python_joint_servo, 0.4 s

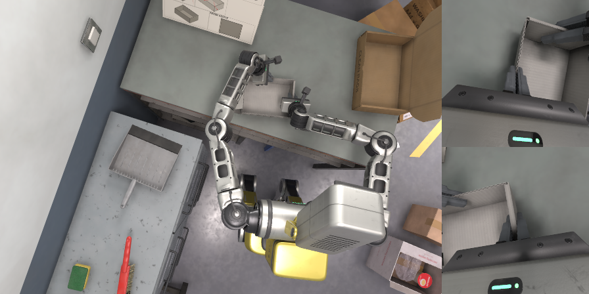R joints 85 10 -101 89 -134 74 88, 544 17 36, 62 0 -78, 2 -100 1, 9. L joints 77 21 -69 43 -79 81 -71, 603 120 53, -1 -53 -85, -100 -1 2, 3. Torso joints 395. Base. Camera 197 297 1256, 7 0 -100, 11 -99 1
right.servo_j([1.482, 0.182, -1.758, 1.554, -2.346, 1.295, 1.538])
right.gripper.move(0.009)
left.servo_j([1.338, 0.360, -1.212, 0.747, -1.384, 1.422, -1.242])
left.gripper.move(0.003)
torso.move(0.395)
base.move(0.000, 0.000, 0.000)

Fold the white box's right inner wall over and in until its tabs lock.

right.servo_j([1.470, 0.172, -1.778, 1.540, -2.370, 1.289, 1.538])
right.gripper.move(0.008)
left.servo_j([1.336, 0.353, -1.213, 0.732, -1.385, 1.419, -1.251])
left.gripper.move(0.005)
